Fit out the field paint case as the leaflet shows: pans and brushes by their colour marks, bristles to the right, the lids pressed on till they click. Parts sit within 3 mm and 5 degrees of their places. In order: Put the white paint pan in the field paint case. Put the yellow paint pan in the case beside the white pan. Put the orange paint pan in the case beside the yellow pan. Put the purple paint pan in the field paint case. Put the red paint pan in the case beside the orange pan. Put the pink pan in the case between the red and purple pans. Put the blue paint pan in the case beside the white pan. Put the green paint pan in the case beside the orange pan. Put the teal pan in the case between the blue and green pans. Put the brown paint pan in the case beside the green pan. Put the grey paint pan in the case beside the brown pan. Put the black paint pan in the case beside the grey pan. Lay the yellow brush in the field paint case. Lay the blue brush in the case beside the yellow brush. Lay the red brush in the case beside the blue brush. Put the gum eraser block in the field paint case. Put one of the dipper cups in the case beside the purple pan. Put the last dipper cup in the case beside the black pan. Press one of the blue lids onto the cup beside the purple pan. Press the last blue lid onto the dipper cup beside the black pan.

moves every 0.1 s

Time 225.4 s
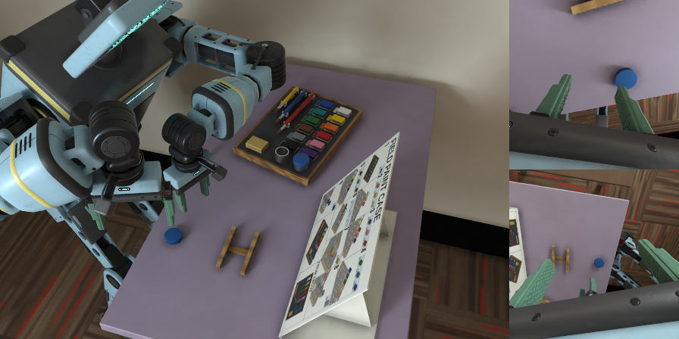C546 R443689398500600500400500492110e376667384 L456745456500600501430501429059e500692519

L463511475499504500500
L475518483500503500500
L487520491500502500500
L496513497499501500500
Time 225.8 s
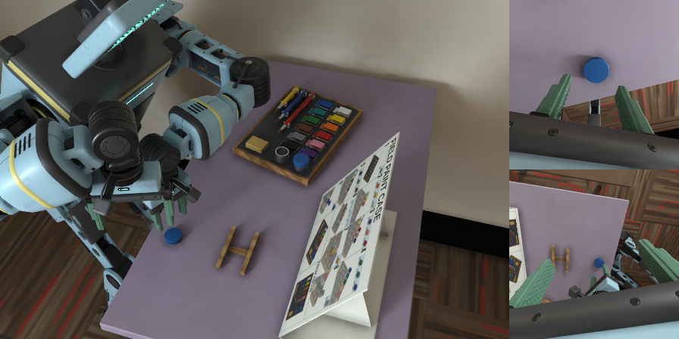C546 R443689398500600500400500492110e376667384 L444752448500600501426501432059e492696509

L499504499
hold
hold
L500509500
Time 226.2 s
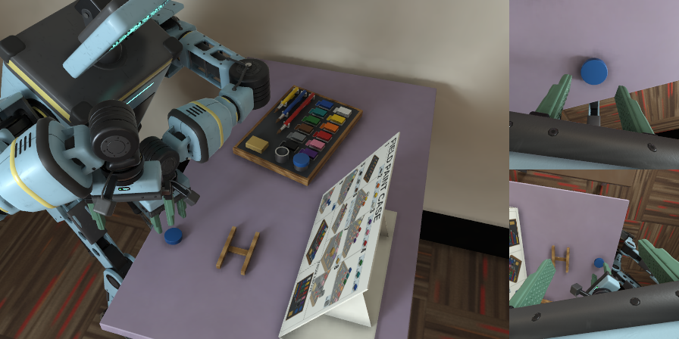C546 R443689398500600500400500492110e376667384 L444753447500600500426500433059e492696509

L500519500
L500525500
L501526500
L500522500
